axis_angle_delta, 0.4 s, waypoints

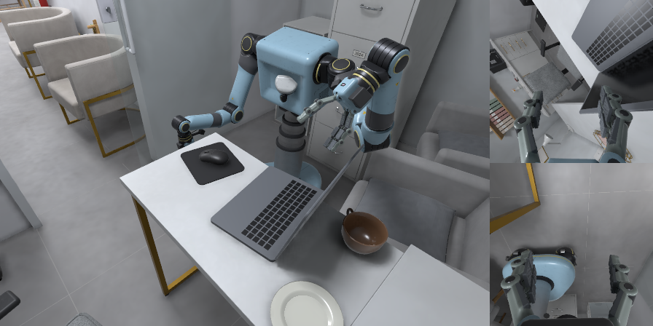R 486 -242 548, -15 0 -99, 0 -100 0, 104. L 584 478 1101, 69 -22 -69, -46 59 -66, 84. Camera 1110 785 1484, -54 -56 -63, -73 69 1

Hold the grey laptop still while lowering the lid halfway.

right position: 0.0 0.0 0.0
left position: -0.5 7.9 -0.9; rotation: 0.82 -0.10 -0.57 27.2
